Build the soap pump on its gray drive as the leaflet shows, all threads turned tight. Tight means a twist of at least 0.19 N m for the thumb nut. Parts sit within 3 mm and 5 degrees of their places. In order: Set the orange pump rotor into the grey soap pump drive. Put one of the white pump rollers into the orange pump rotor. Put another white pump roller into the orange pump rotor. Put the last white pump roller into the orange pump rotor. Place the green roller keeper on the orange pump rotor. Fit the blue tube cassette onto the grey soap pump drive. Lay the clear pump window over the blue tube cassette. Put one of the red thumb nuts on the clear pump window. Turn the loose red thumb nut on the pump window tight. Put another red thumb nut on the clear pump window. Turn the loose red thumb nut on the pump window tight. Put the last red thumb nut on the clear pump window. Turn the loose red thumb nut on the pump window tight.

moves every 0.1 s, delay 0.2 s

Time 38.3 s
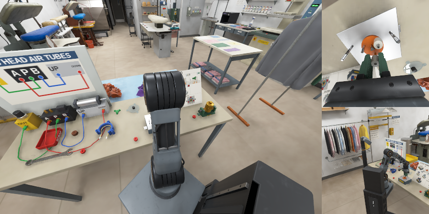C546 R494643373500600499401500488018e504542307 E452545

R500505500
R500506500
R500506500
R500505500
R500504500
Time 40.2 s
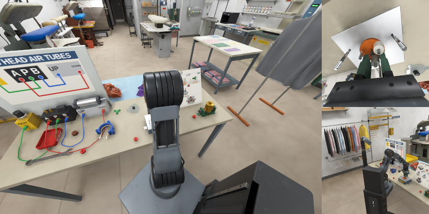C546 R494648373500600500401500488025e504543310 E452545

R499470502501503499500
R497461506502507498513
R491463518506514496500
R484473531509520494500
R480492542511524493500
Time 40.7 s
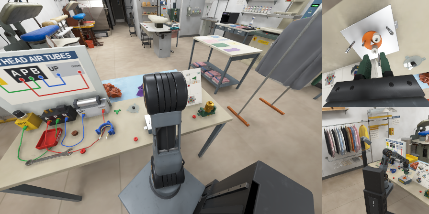C546 R493635375502600502400502495025e504541303 E452545

R478508546512526494500
R479521545513526495500
R480528543514525496500
R483532540515524497500
R486534537516522498500
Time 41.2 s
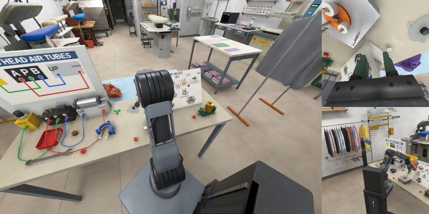C546 R483636397518597518409510540038e498546315 E452545

R491532531514518499500
R494530525510513499500
R498525518506508500500
R501520511503503500500
R502511506
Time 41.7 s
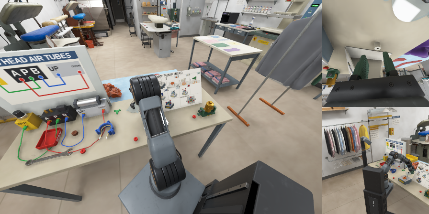C546 R477652413530591530427501568038e489558331 E452545

hold
R500501500
hold
hold
R502504501
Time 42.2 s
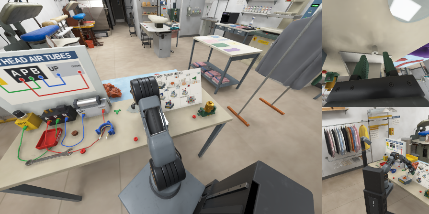C546 R478656415530590531428500569038e488562335 E452545

R504510503
R505515505
R505516505
R505513504
R504509503
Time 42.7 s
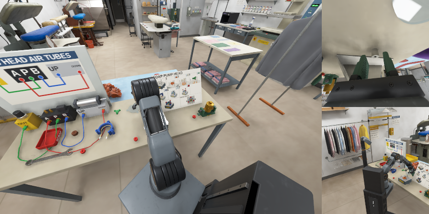C546 R479660417530590531428500569038e488564337 E452545

R502505502
hold
hold
R500500500500500500471
hold
hold
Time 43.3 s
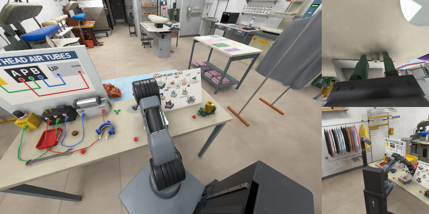C546 R481664418530590531428500569038e488566339 E452545

hold
hold
hold
hold
hold
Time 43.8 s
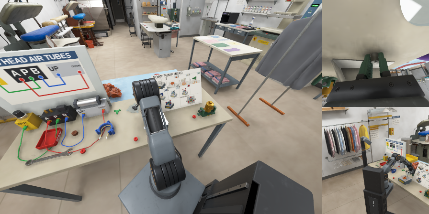C546 R481664418530590531428500569019e488566339 E452545

R497491497
R494481493500499500500
R492469487499495501500
R493463481498489501500
R497459475497482501500
R501458470496477501500
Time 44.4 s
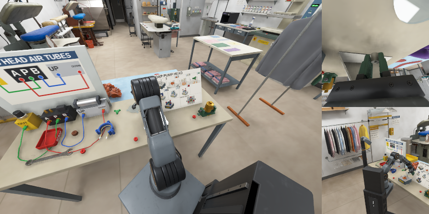C546 R478655414528590532424500566019e489562335 E452545

R508461466497475501500
R513465463498475501500
R518470460499475501500
R522474459500475501500
R525480458501475501500
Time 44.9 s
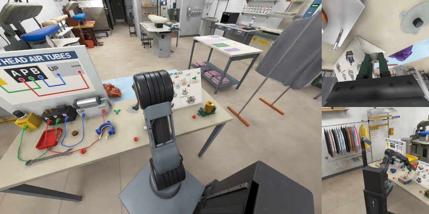C546 R481635397511592537404500529019e497545313 E452545

R527486458501475500500
R528495459502476499500
R528505462503477499500
R523515470503482500500
R516522479502489500500
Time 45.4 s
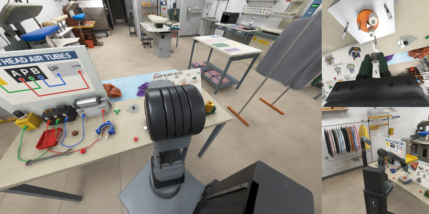C546 R494627375493591541401499485019e507538285 E452545

R509523489501495499500
R504519496500498499500
R501511499
hold
hold
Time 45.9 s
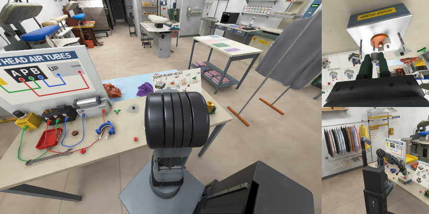C546 R500637368487590542404500471019e508538281 E452545

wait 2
R500500501
R500501501
R500503501
R500505500
R500506500
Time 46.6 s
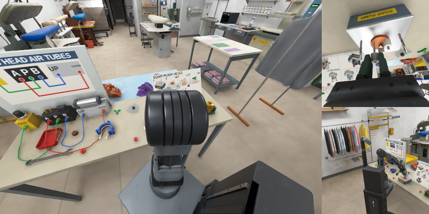C546 R500638368487590542404500471019e508538282 E452545

R500506500
R500505500
R500505500
R500506500
R500506500
